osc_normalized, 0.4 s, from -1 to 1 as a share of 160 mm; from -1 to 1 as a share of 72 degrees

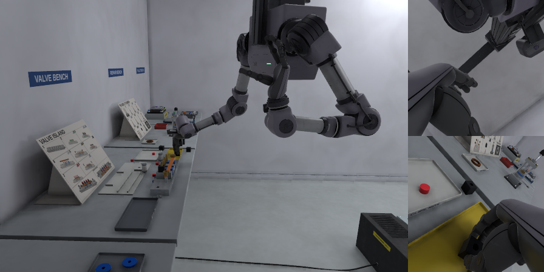R 327 -586 29, -1 0 -100, 4 -100 0, 23, tips 15 27 124, 22 65 126, 5 65 125, -11 40 60, -27 38 55. L 244 277 573, 76 -17 62, 61 -13 -78, 96, tips 15 12 123, 26 -105 124, 5 -106 125, -16 -106 122, -40 -102 103. Base. Camera 627 1081 545, -26 -93 -24, -96 27 1

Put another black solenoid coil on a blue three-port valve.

[0.004, -0.001, 0.212, 0.000, 0.000, 0.000, 0.84, 0.000, 0.000, 0.000, 0.000, 0.000, 0.000, 0.000, 0.000, 0.000, 0.000, 0.006, -0.009, 0.000, 0.006, -0.011, 0.000, 0.000, 0.000, 0.000, 0.000, 0.000, -1.00, 0.000, 0.000, 0.000, 0.000, 0.000, 0.000, 0.000, 0.000, 0.000, 0.000, 0.000, 0.000, 0.000, 0.000, 0.000, 0.000, 0.000, 0.000]
